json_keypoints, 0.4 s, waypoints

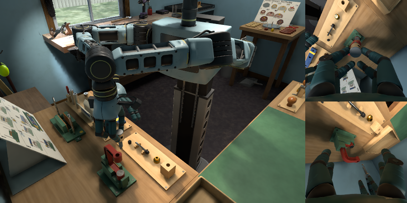R 479 -36 194, 37 52 -77, -44 83 35, 112, tips 19 -66 131, 19 66 131, -19 66 131, -19 -66 131. L 578 34 248, -1 1 -100, 90 43 -1, 21, tips 19 17 132, 19 -20 132, -19 -10 129, -19 10 129. Base. Camera 858 373 657, -67 -47 -57, -57 82 0
{"right": {"points": [434.3, -99.0, 285.8, 507.5, -90.7, 170.4, 449.6, 18.1, 216.6], "thumb": [18.6, -66.0, 131.1], "index": [18.6, 66.0, 131.1], "middle": [-18.6, 66.0, 131.1], "ring": [-18.6, -65.9, 131.1]}, "left": {"points": [578.8, 33.5, 368.0, 596.0, 43.0, 247.9, 559.2, 25.3, 248.1], "thumb": [18.6, 17.1, 131.5], "index": [18.6, -20.0, 131.6], "middle": [-18.6, -9.9, 128.6], "ring": [-18.6, 9.9, 128.6]}, "base": [0.0, 0.0, 0.000]}

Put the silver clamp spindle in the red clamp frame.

{"right": {"points": [434.3, -98.8, 285.8, 507.5, -90.5, 170.4, 449.5, 18.3, 216.6], "thumb": [18.6, -65.8, 131.2], "index": [18.6, 65.7, 131.2], "middle": [-18.6, 65.7, 131.2], "ring": [-18.6, -65.7, 131.2]}, "left": {"points": [589.4, 23.3, 353.7, 601.1, 29.4, 233.8, 578.3, 18.4, 233.7], "thumb": [18.6, 8.0, 128.3], "index": [18.6, -5.5, 126.7], "middle": [-18.6, -6.6, 127.3], "ring": [-18.6, 6.1, 127.3]}, "base": [-0.1, 0.0, 0.000]}
